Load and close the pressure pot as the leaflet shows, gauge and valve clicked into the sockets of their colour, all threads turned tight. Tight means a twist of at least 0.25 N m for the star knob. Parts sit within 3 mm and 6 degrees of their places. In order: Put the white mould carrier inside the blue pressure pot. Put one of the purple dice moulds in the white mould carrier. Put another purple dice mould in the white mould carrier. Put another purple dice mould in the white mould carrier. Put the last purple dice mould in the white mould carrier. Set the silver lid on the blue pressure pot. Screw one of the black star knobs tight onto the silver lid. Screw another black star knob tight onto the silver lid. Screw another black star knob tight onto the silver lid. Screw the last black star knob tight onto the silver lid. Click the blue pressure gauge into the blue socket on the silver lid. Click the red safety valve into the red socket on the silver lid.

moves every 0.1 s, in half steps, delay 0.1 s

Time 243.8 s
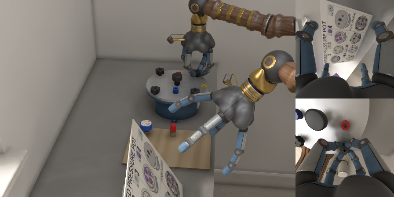C532 R546740685500600500569500572028t500477677i521493676m505524677r479508677e635669631 L533700515435576501544536582195t500610679i610500679m500390679r390500679e638638430

R500496500500526502500t501525484i469519478m486463475r535478474
R500496500500522502500t501525484i469521478
R502498500500498500500t501525484i469522478m485464475r536476473
hold
Rt501525484i470523478r537475472
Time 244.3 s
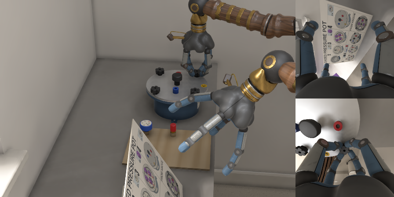C532 R546740685501600500579500561027t500477677i520493676m503524678r477507678e634669631 L533700515435576501544536582195t500610679i610500679m500390679r390500679e638638430

Rt501525484i470524478m486464475
Rt501525484i471525478
Rt501522487i472518481m488468479r536483475
Rt500509495i487507493m496486493r516492491
Rt500499500i501500500m501500500r500500501
Rt500499500m500501500r499499500
Rt500499500i502501500m498501500r498499500
Rt500498499i501501499m498501499
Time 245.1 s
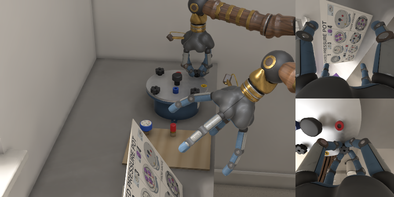C532 R546740685500600500580500560032t500475678i522492677m505526678r476508678e635669631 L533700515435576501544536582195t500610679i610500679m500390679r390500679e638638430

Rt500496500i504502500m498504500r495498500
Rt500488500i514505501m497511500r486495500
Rt500490502i517506502r487494501
Ri511505502m498507501r492495501
Rt500498501i504503501
